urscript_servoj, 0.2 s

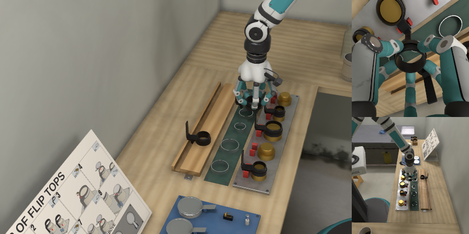R joints 18 33 115 0 32 2, 510 -147 939, 0 -1 -100, 94 -34 0, 44, tips 0 -31 147, 29 -9 146, 18 24 146, -17 24 147, -29 -9 146. Torso joints 769. Camera 690 1138 1834, 4 -80 -60, -100 -2 -4
servoj([0.3141, 0.5692, 2.0112, -0.0074, 0.5564, 0.0373])
rq_move(184)
set_thumb([0.000, -0.031, 0.147])
set_index([0.029, -0.009, 0.146])
set_middle([0.018, 0.024, 0.146])
set_ring([-0.017, 0.024, 0.147])
set_little([-0.029, -0.009, 0.146])
set_torso([0.769])

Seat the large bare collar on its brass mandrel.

servoj([0.2173, 0.5304, 2.0931, 0.0103, 0.5202, 0.1120])
rq_move(208)
set_thumb([0.000, -0.021, 0.142])
set_index([0.016, -0.005, 0.141])
set_middle([0.010, 0.014, 0.142])
set_ring([-0.009, 0.012, 0.141])
set_little([-0.017, -0.006, 0.141])
